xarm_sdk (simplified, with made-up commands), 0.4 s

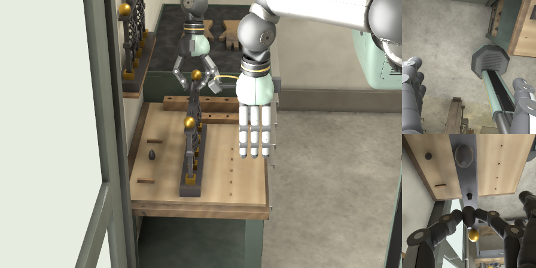R 560 -138 1135, 2 36 -93, -100 6 0, 15, tips 0 -18 144, 23 77 145, 0 15 146, -23 77 145. L 408 338 1268, 0 0 -100, 0 -100 0, 126, tips 0 76 145, 23 -74 147, 0 -74 147, -23 -74 147. Base. Camera 479 1578 2025, 3 -85 -52, -100 -3 -1
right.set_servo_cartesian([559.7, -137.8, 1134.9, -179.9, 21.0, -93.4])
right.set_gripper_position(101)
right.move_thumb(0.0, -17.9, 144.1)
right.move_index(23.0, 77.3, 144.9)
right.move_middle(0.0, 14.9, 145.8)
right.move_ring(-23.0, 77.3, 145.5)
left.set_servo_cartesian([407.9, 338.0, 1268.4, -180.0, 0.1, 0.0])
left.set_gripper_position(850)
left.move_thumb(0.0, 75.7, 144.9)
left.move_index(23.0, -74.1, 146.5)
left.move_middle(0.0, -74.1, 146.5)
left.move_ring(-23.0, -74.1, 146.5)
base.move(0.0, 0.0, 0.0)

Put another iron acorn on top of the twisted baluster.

right.set_servo_cartesian([556.5, -136.7, 1132.4, -179.8, 21.2, -91.2])
right.set_gripper_position(7)
right.move_thumb(0.0, -12.7, 142.0)
right.move_index(23.0, 77.3, 144.8)
right.move_middle(0.0, 5.8, 142.8)
right.move_ring(-23.0, 77.2, 145.5)
left.set_servo_cartesian([408.7, 338.4, 1268.2, -179.9, 0.1, 0.0])
base.move(-0.1, -0.2, 0.0)
